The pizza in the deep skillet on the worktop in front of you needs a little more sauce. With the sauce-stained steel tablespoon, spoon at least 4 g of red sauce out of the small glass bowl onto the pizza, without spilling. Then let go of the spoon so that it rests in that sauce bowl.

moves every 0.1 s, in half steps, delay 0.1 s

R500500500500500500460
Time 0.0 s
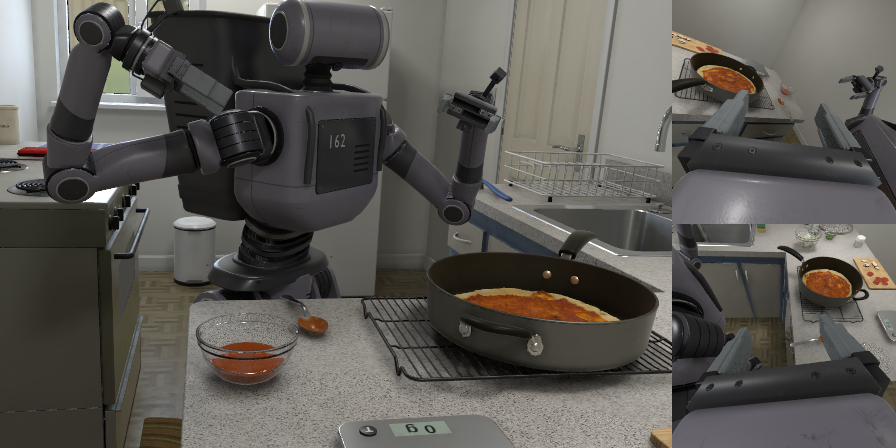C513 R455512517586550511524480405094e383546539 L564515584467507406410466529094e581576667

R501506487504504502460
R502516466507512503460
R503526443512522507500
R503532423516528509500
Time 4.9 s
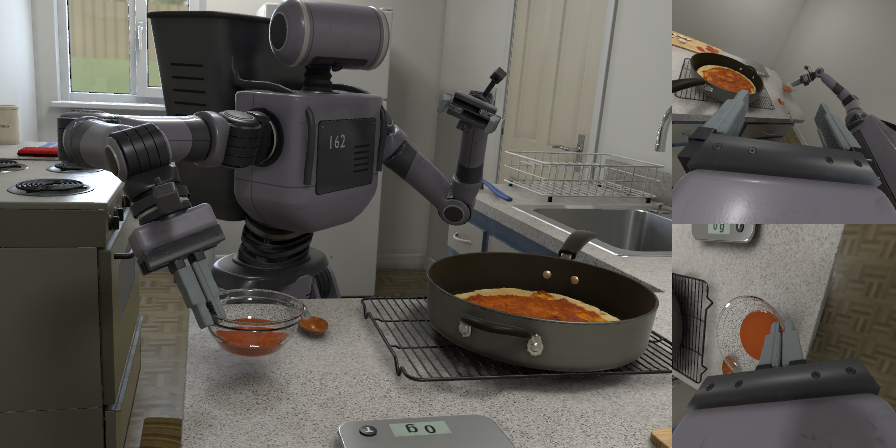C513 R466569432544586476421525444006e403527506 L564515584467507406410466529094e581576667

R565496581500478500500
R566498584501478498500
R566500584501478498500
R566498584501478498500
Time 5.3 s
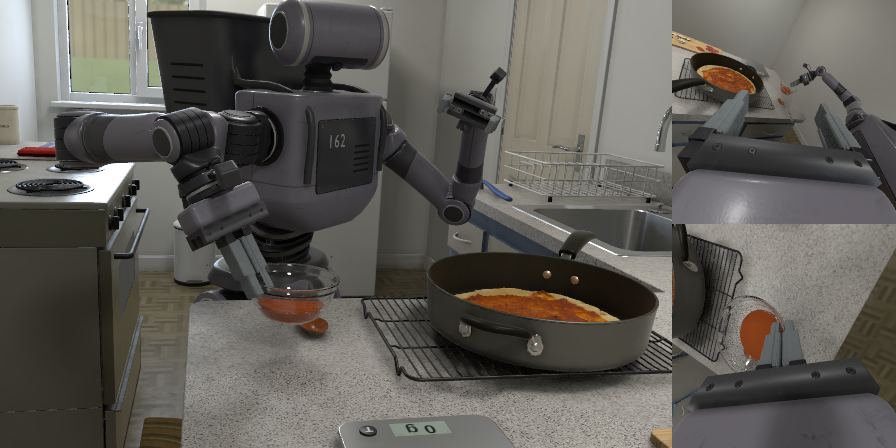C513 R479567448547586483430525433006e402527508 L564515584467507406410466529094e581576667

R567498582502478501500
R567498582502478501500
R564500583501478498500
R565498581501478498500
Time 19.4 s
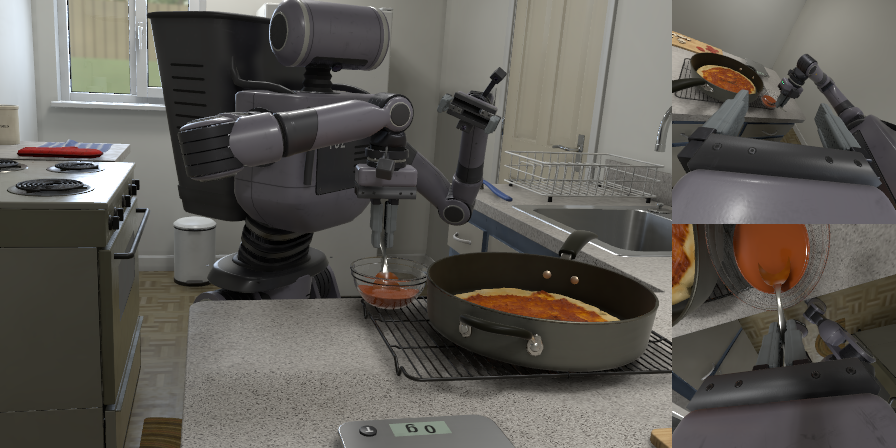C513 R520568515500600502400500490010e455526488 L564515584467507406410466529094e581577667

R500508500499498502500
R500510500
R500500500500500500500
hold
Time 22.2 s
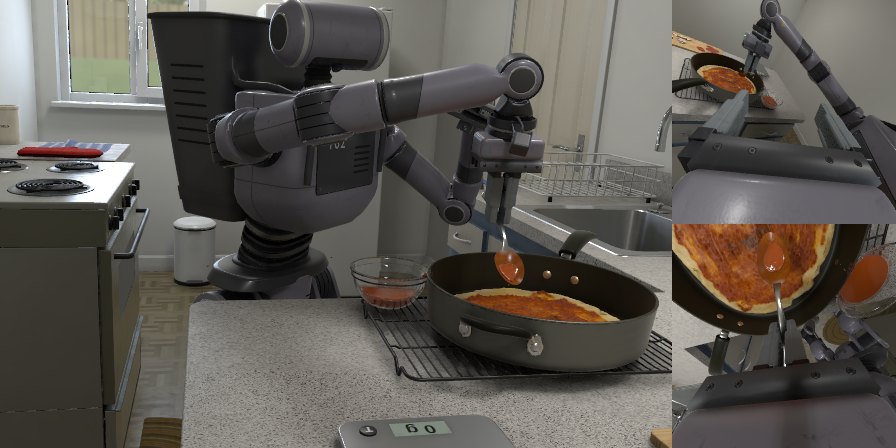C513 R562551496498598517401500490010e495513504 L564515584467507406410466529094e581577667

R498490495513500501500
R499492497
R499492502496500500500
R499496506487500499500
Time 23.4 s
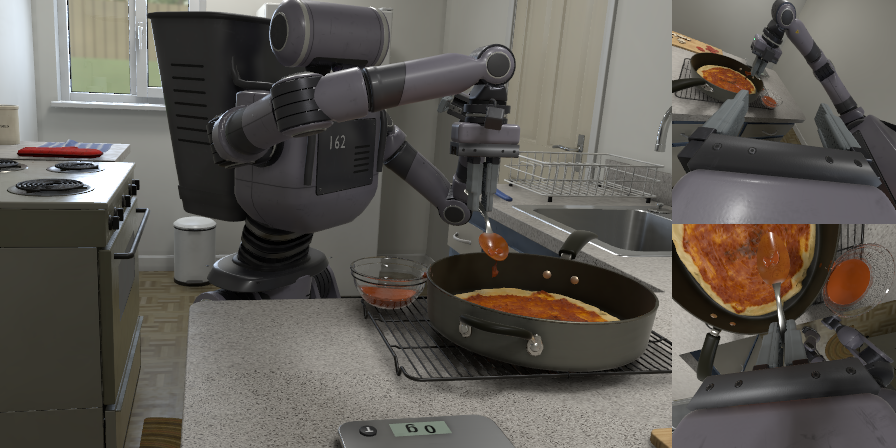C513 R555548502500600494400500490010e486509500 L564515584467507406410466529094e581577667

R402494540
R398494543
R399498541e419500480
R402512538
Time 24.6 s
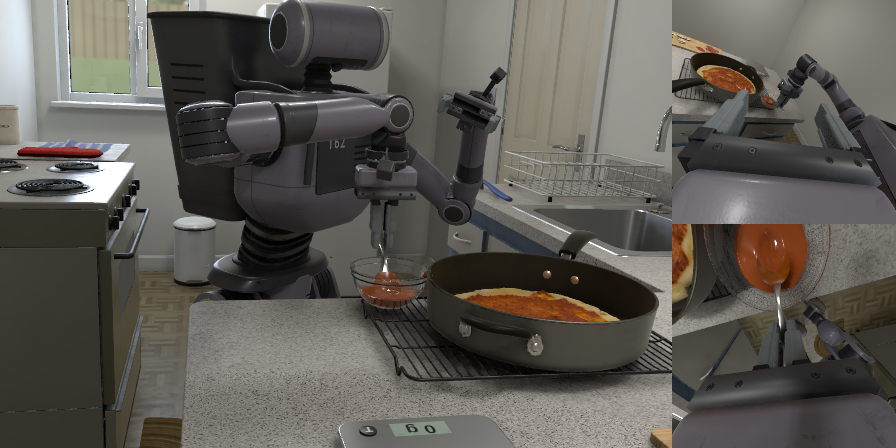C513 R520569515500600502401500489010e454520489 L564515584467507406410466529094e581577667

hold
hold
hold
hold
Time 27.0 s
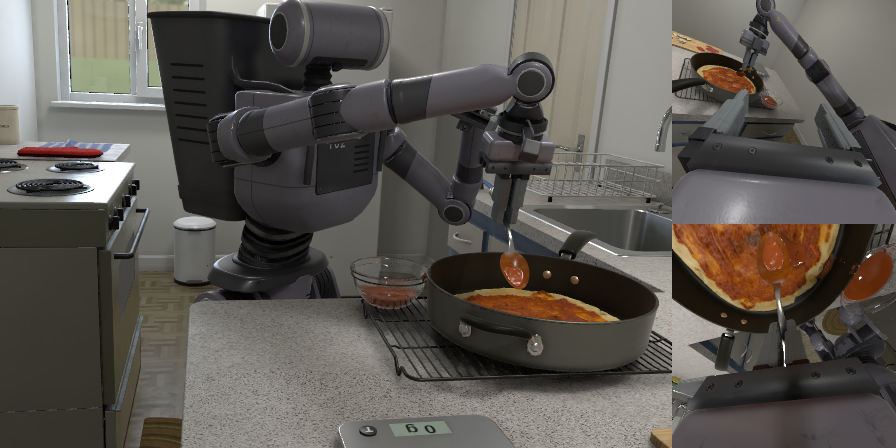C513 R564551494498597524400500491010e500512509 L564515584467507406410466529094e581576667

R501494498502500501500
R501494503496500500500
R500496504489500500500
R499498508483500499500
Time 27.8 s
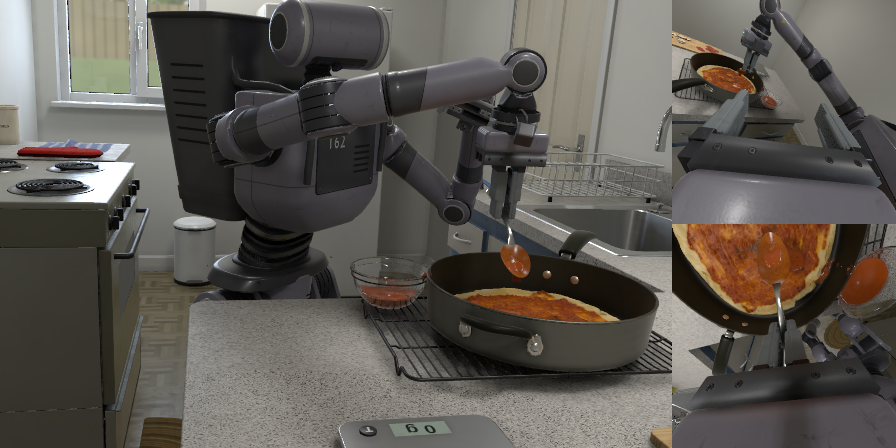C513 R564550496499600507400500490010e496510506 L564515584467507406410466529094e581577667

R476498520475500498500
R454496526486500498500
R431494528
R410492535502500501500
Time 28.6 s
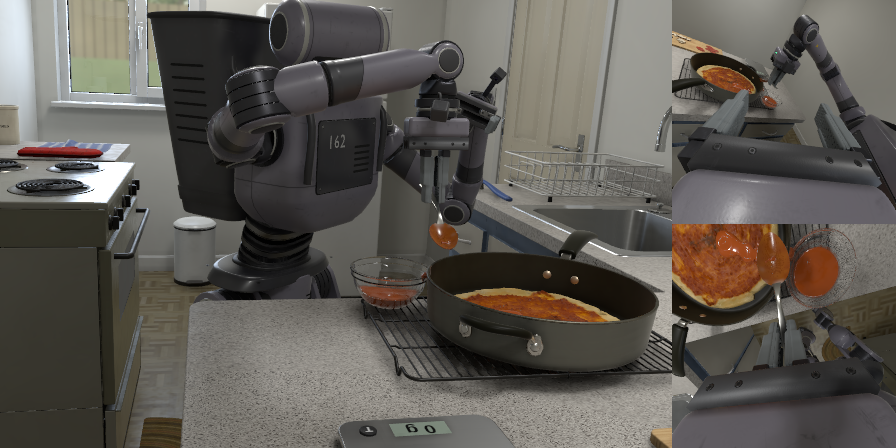C513 R536547510502600493400501490010e471508494 L564515584467507406410466529094e581577667

R408528536507500503500e425514487
R441564520509500504500
R476590505510500502500
R495586498510500502500
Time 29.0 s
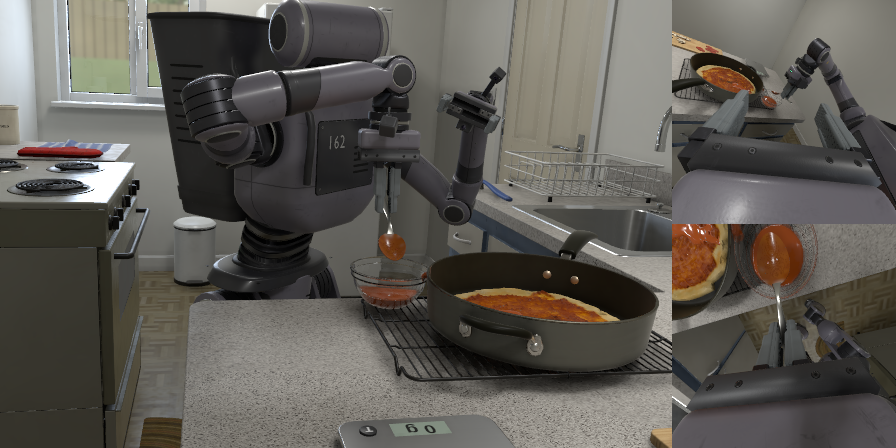C513 R520556516500600498400500491010e456511490 L563515584467507406410466529094e581577667

R499564497
R501540498
R501528498
hold
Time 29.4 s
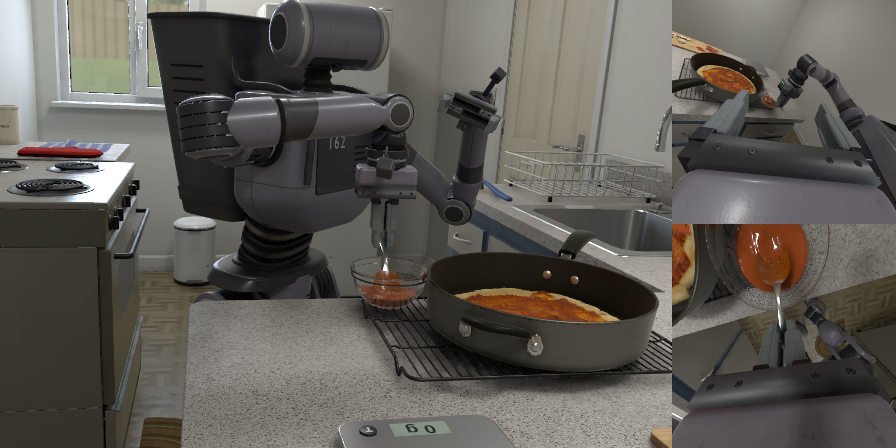C513 R520569515500600501400500491010e454518489 L564515584467507406410466529094e581577667

hold
hold
hold
hold
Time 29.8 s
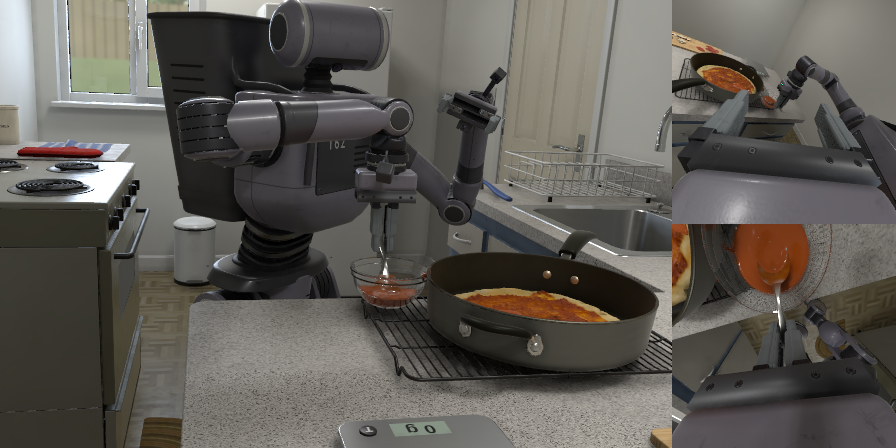C513 R520570515500600501400500491010e454519489 L564515584467507406410466529094e581577667

hold
hold
hold
hold
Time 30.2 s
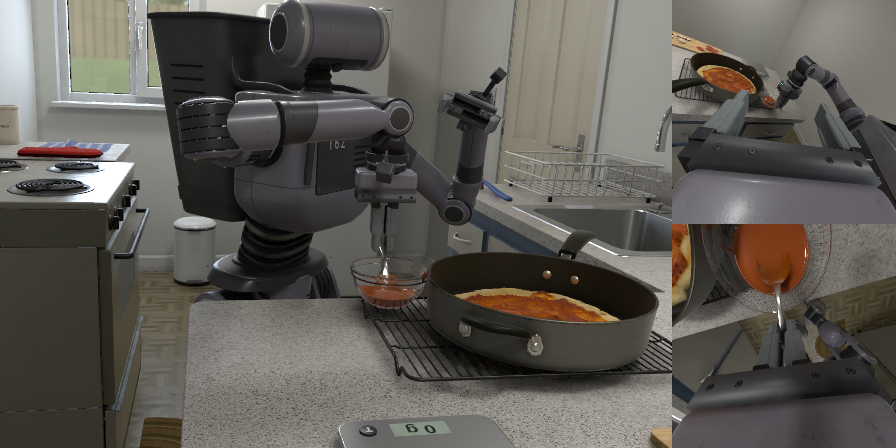C513 R520570515500600501400500491010e454519489 L564515584467507406410466529094e581577667

R500502500500500500527
hold
hold
hold
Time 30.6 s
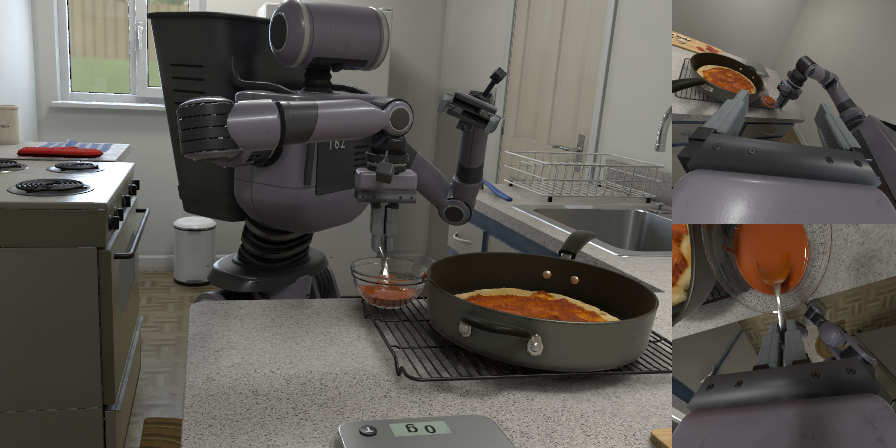C513 R520570515500600501400500491019e454519489 L564515584467507406410466529094e581577667

hold
hold
hold
hold
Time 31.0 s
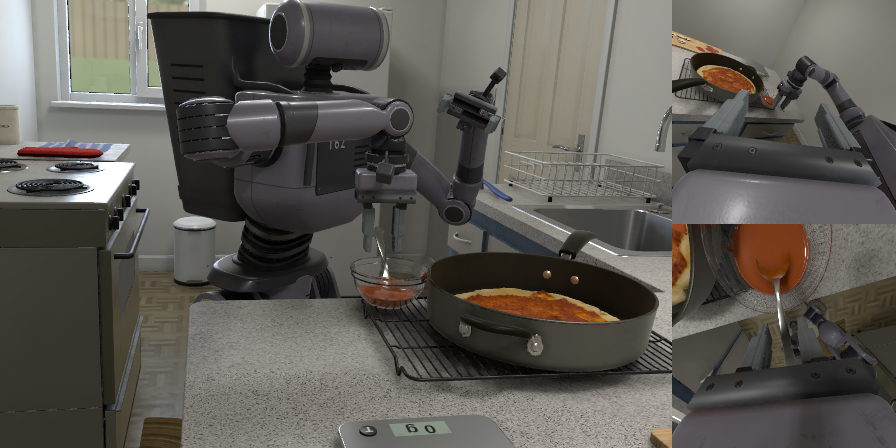C513 R520570515500600501400500491037e454519489 L564515584467507406410466529094e581577667

R500490500
R500464500
R499442497499496497500
R495436487498488495500
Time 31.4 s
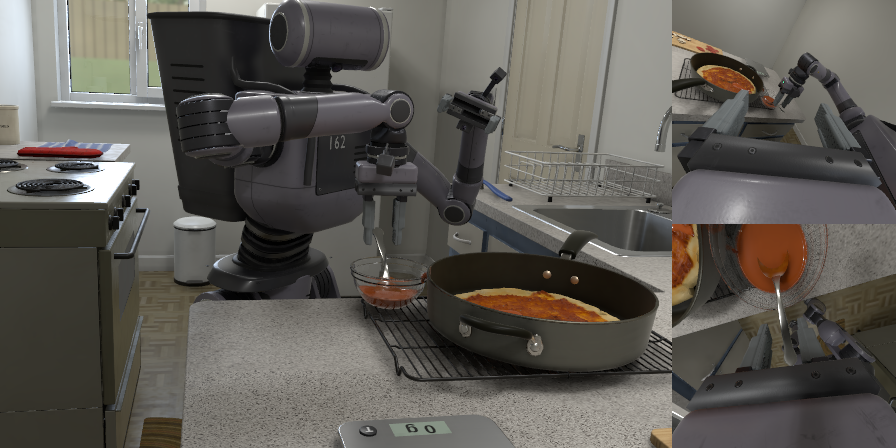C513 R520565515500600501400500490037e454518489 L564515584467507406410466529094e581577667

R492448473493482490500
R491474461491476485500
R489496456490470483500
R487504455488468482500
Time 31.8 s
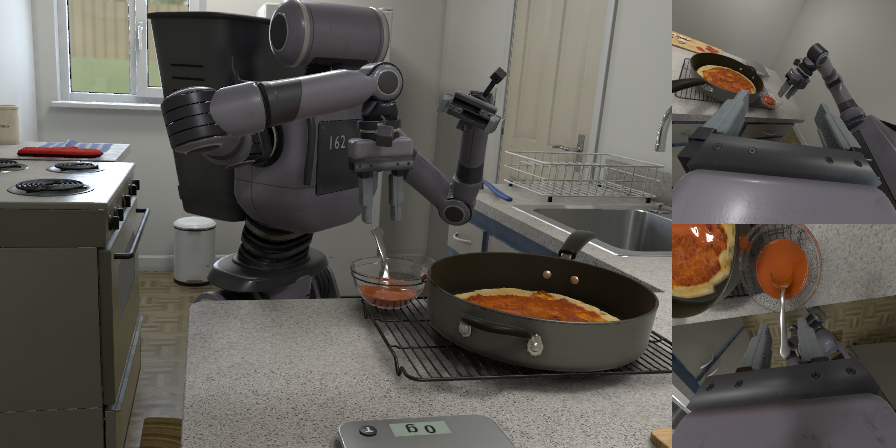C513 R519556509509600497403508476037e449516489 L564515584467507406410466529094e581577667

R489504456488470482500
R489504456488470482500
R489504456488468482500
R489508456488468482500
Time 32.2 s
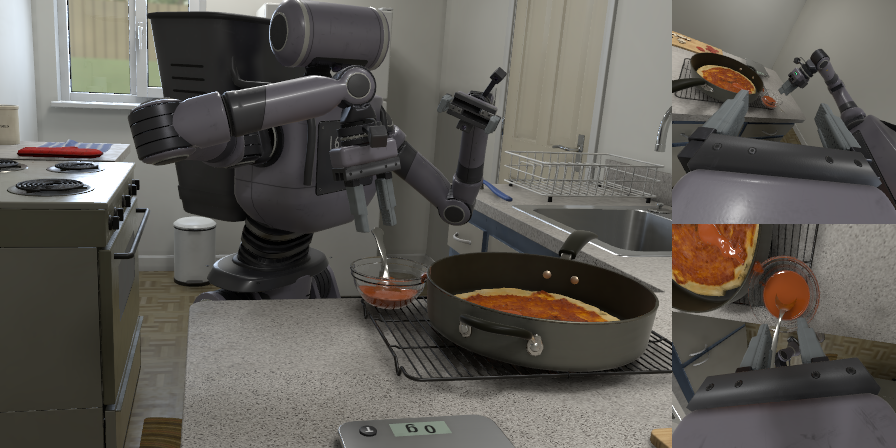C513 R516557500523597493413517454037e437521490 L564515584467507406410466529094e581577667

R491512457488470482500
R491516457488470482500
R491520457488468482500
R488524458488468482500
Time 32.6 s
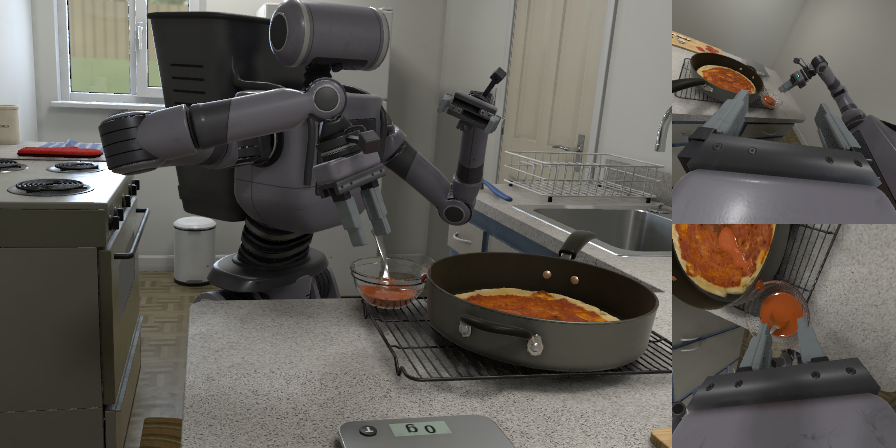C513 R514560491538592492429524434037e425526493 L564515584467507406410466529094e581577667

R488522462490472483500
R491516470492478488500
R495508481493486490500
R498504490
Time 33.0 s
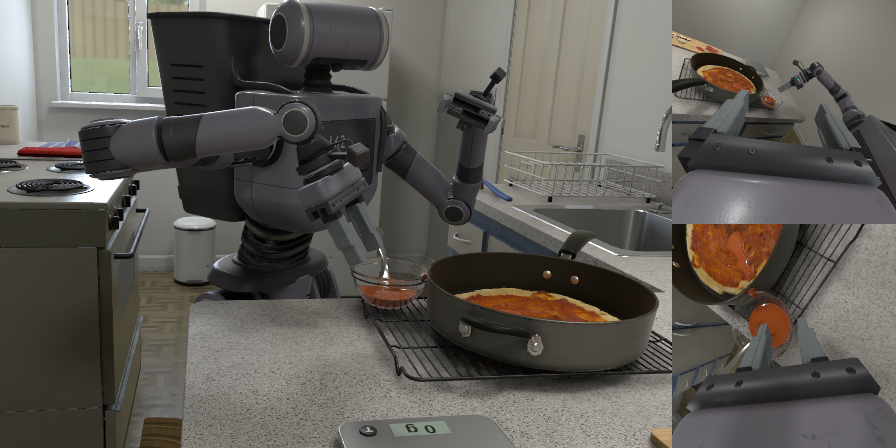C513 R512564483549587494445526420037e416529497 L564515584467507406410466529094e581577667

R499502497498498499500
hold
hold
hold
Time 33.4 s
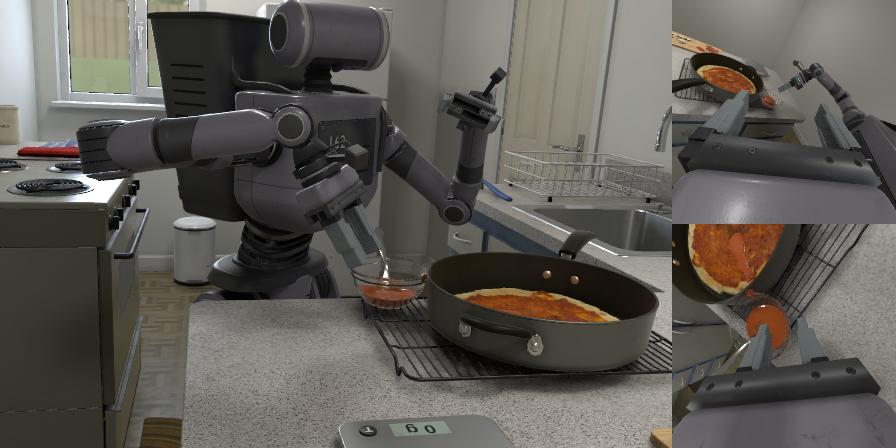C513 R512565483550586494447525419037e414529498 L564515584467507406410466529094e581577667

R501514503502500501500
R504528502
R509538500
R513538499
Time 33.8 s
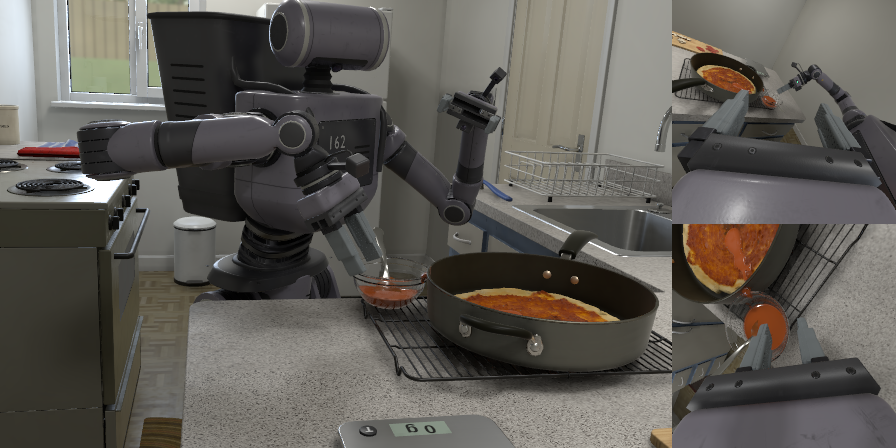C513 R512568483550586495447526419037e415529498 L564515584467507406410466529094e581577667

R516532498
R514524498
R509512500
hold
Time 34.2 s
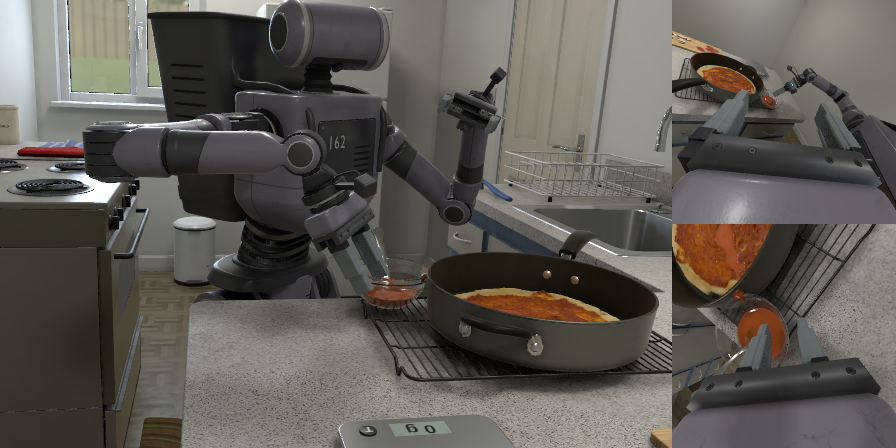C513 R515574483550586495447526419037e417530497 L564515584467507406410466529094e581577667

R500500500
hold
R500500500501500498463
R501500498
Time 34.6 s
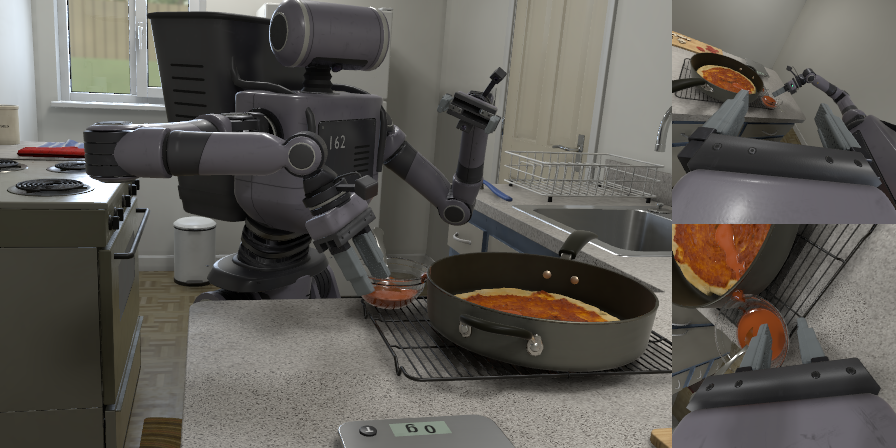C513 R515575483550586495447526419037e417530497 L564515584467507406410466529094e581577667

hold
R501500498498502499500
hold
R500500500500500500500
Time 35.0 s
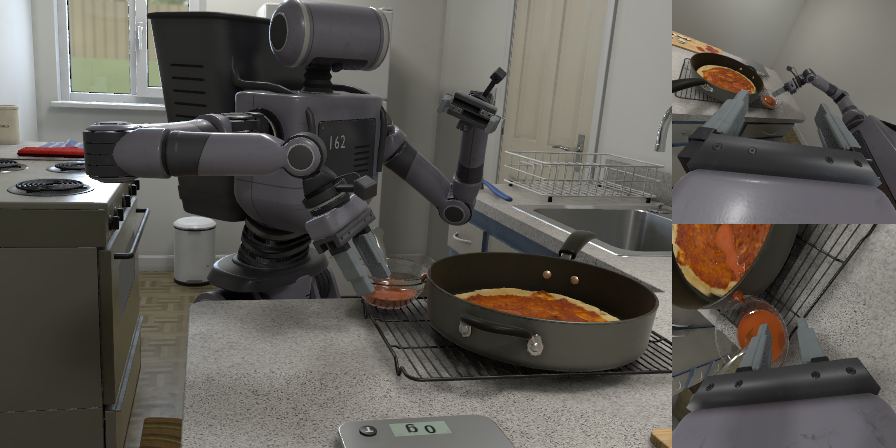C513 R515575482551586494447526420037e417530497 L564515584467507406410466529094e581577667

R499498502
R493490501
R482478501
R465464491500504500500
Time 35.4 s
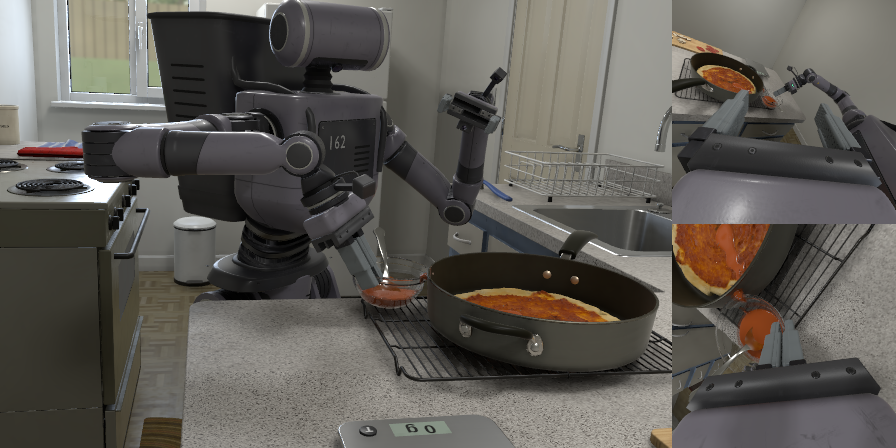C513 R514574482551586494447526420006e416530497 L564515584467507406410466529094e581577667

R444458478500510500500
R435472454501516498500
R435490439501518498500
R438500431501518498500e470512524 Le499500502
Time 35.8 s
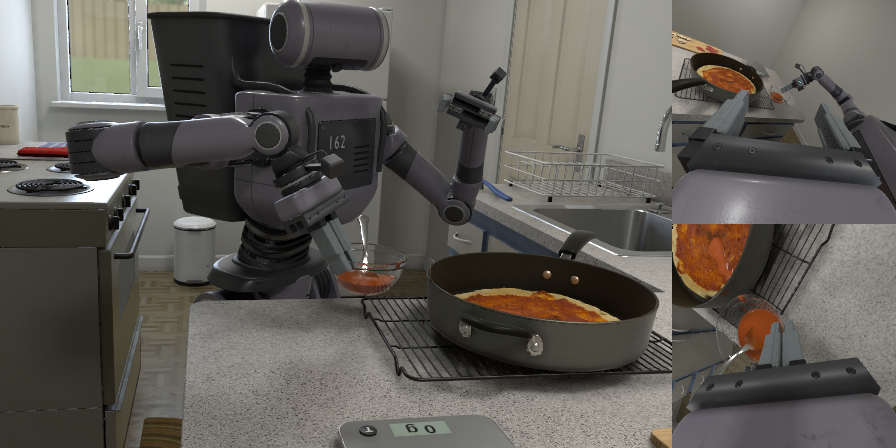C513 R503567476550586490440526424006e409530502 L564515584467507406410466529094e581577667

R437500429501520498500
R437498431501520498500
R437500431502520501500
R438500431501520498500
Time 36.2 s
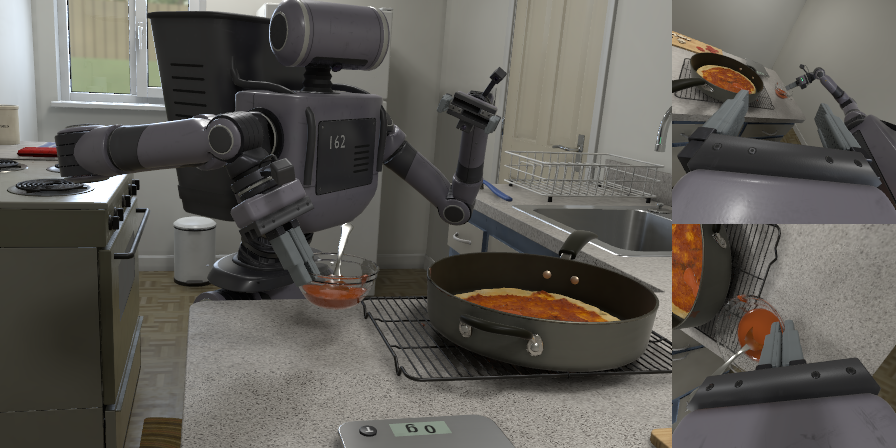C513 R490568461548586483430526433006e403532506 L564515584467507406410466529094e581576667

R438500431501520498500
R437500431501520498500
R438498431500518500500e498506504
R438498431500518500500e503506497
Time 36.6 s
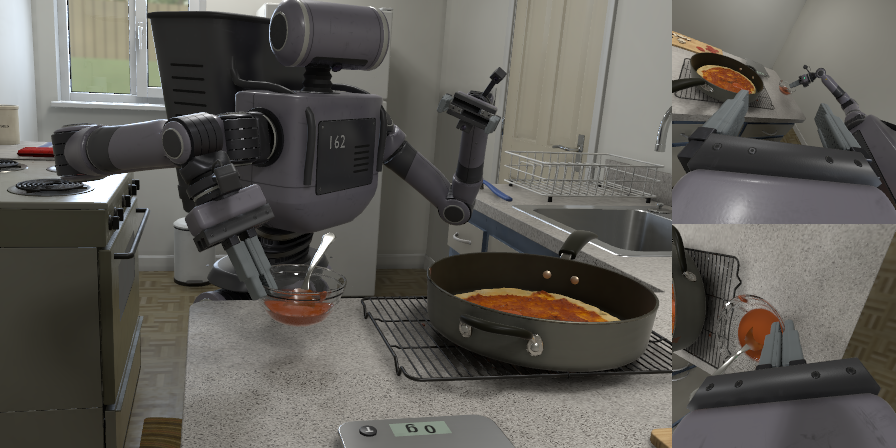C513 R476568446545586477421526444006e401532508 L564515584467507406410466529094e581576667

R438502433501520498500
R442516437501518498500
R452530446501516498500
R472534468
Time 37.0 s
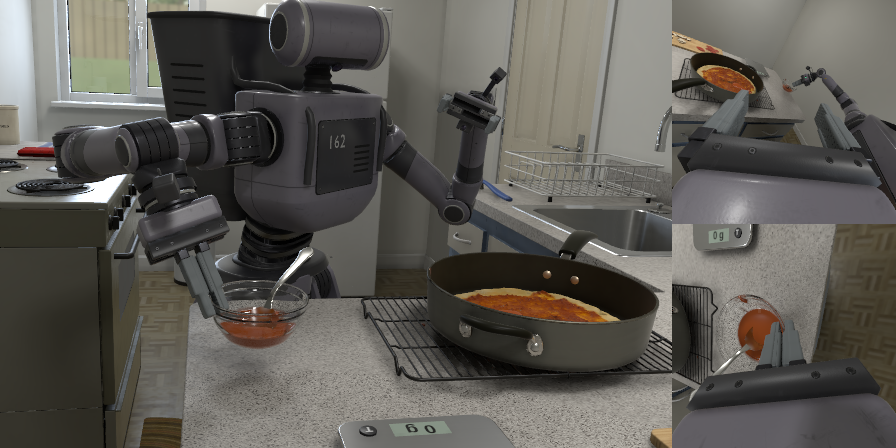C513 R464571432542586471415526455006e402533508 L564515584467507406410466529094e581576667

R491528490
R502516501
hold
hold
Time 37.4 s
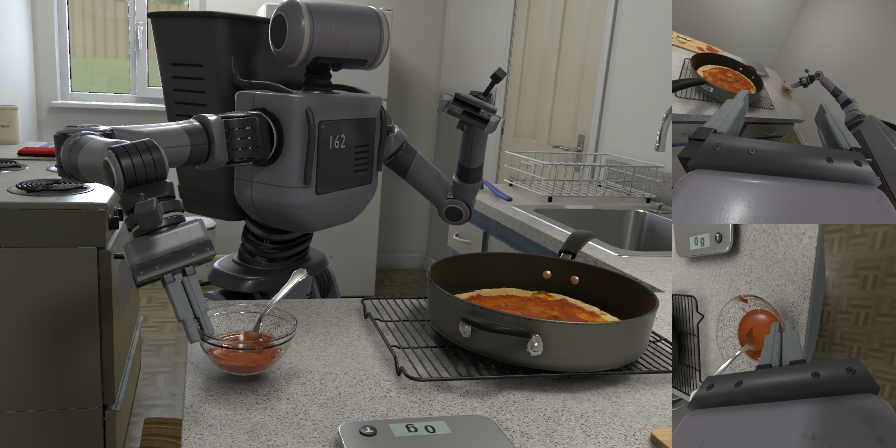C513 R462576429541586470414526457006e402532507 L564515584467507406410466529094e581576667

R499498502
hold
hold
hold
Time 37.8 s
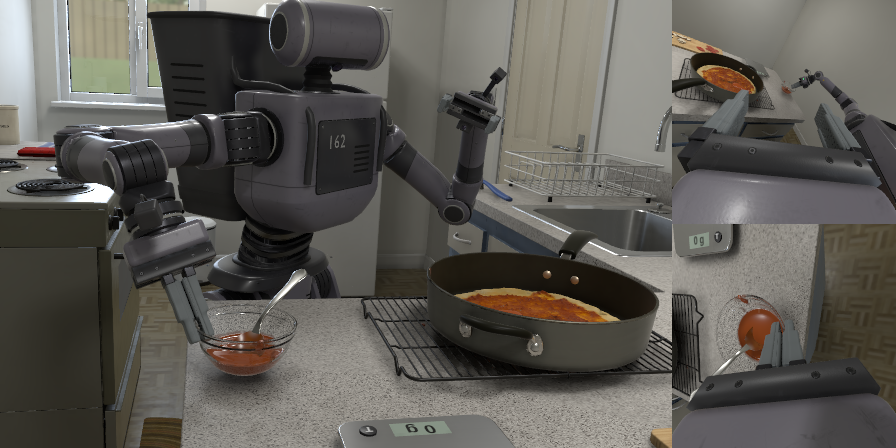C513 R461576429541586470414526457006e402532507 L564515584467507406410466529094e581576667

hold
hold
hold
R500500500
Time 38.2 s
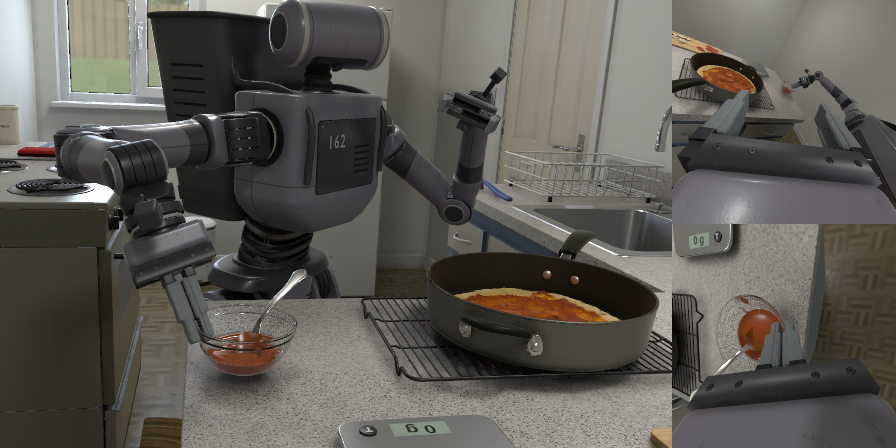C513 R461576430541586470414526457006e402532507 L564515584467507406410466529094e581576667

R500504500
R502508501
R502508501
R502508501
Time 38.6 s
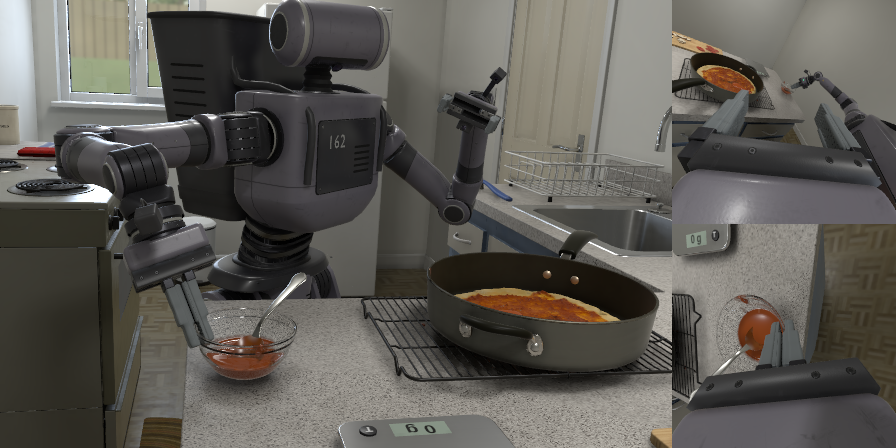C513 R462578429541586470414526457006e402532507 L564515584467507406410466529094e581576667

R499508502
R499508502
R500508500
R500498500
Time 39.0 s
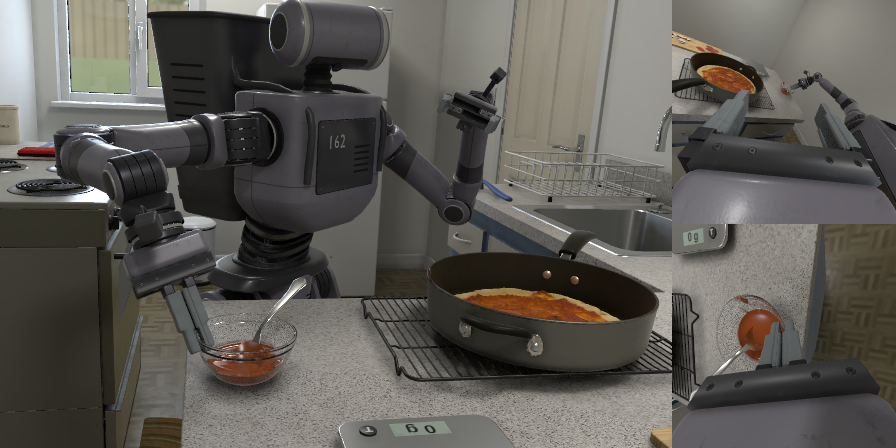C513 R462579430542586470414527457006e402532507 L564515584467507406410466529094e581576667

hold
hold
hold
hold
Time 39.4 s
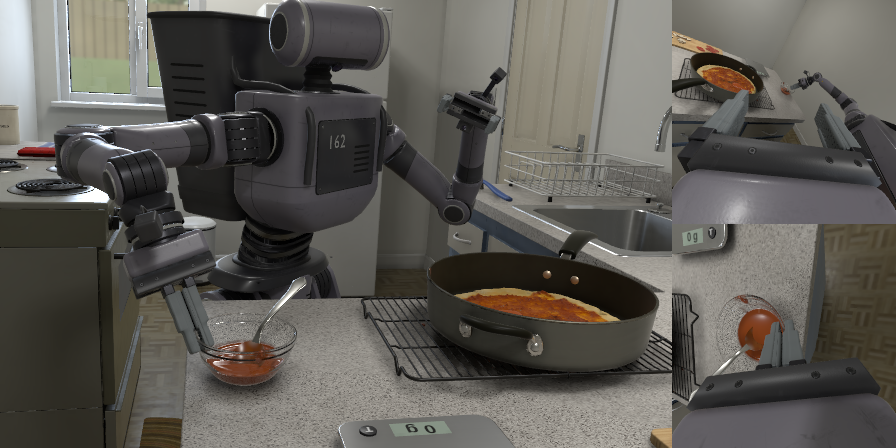C513 R462579429541586470414526457006e402532507 L564515584467507406410466529094e581576667

hold
R500500500500500500536
hold
hold
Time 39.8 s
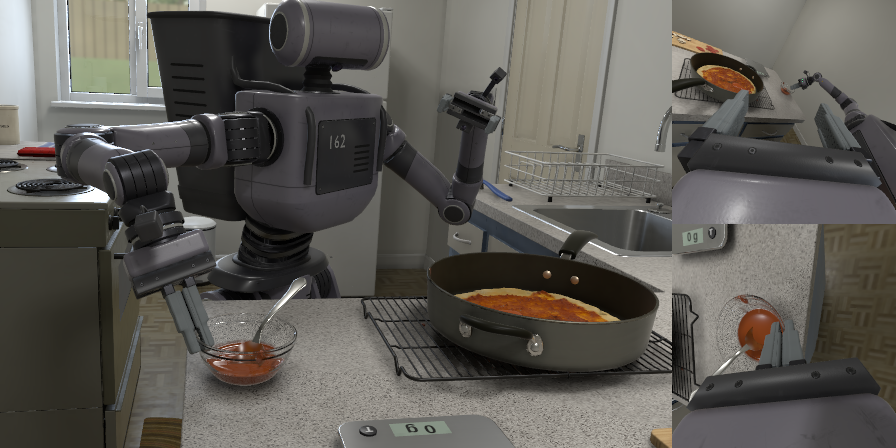C513 R462579429541586470414526457006e402532507 L564515584467507406410466529094e581576667

hold
hold
hold
hold
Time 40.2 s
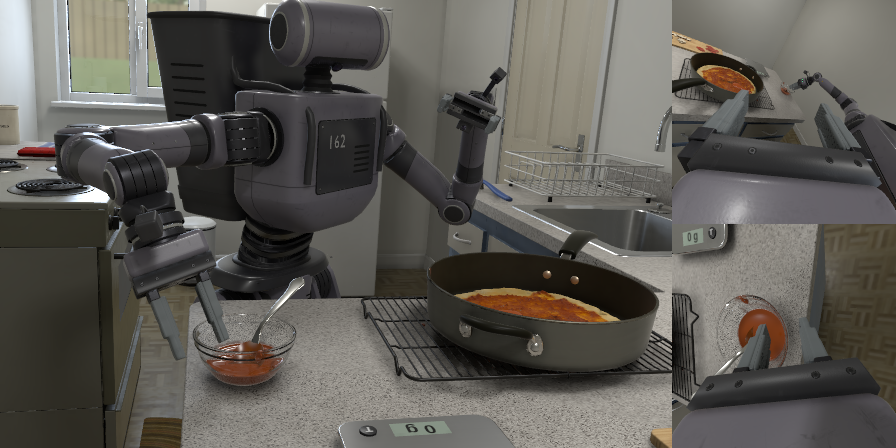C513 R462579429541586470414526457042e402532507 L564515584467507406410466529094e581576667

hold
hold
R496484505
R486462511
